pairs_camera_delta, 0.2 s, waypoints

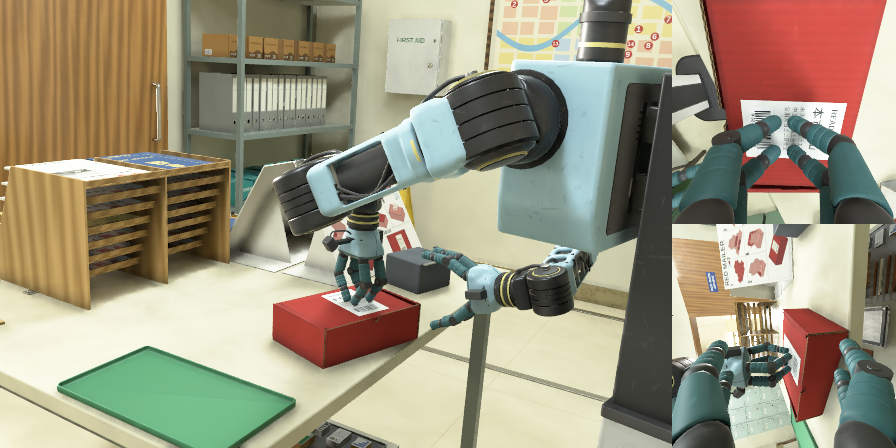R 189 119 1232, -72 5 69, 13 99 7, 112, tips 18 -67 131, 19 66 131, -19 66 131, -19 -66 131. L 43 135 1267, -5 97 24, -64 -21 74, 5, tips 18 11 131, 19 -10 131, -19 -11 131, -19 11 131. Base. Camera 516, 5 -97 -23

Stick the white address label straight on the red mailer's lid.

R: position x=+1 y=+0 z=-1 thumb thumb_x=+0 thumb_y=+0 thumb_z=+0 index index_x=+0 index_y=+0 index_z=+0 middle middle_x=+0 middle_y=+0 middle_z=+0 ring ring_x=+0 ring_y=+0 ring_z=+0 | L: position x=+17 y=+4 z=-19 rotation rx=-0.2 ry=+0.1 rz=-0.1 grip=+1 thumb thumb_x=+0 thumb_y=+0 thumb_z=+0 index index_x=+0 index_y=+0 index_z=+0 middle middle_x=+0 middle_y=+0 middle_z=+0 ring ring_x=+0 ring_y=-1 ring_z=+0 | base forward=+0 left=+0 turn_left=+0.0
